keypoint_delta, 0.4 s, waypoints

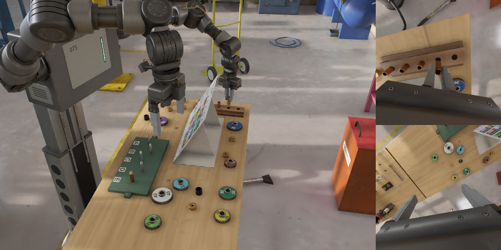R -64 514 781, 0 100 0, 49 0 87, 110. L 194 902 1561, 0 100 0, 79 0 -61, 15. Base. Camera 988, -1 56 83, 100 2 0

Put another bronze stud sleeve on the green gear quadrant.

R499500500500499500500499500 L509362462486499509511499490
